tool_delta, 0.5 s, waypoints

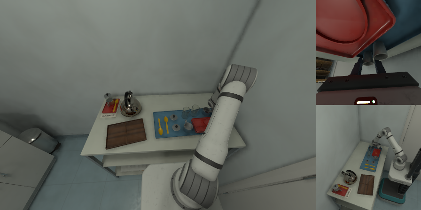R 507 696 435, 47 77 -43, 67 0 74, 35. Base. Camera 1571, 0 72 69, 100 0 0

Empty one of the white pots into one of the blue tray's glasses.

R500500500500500500495 B500500500
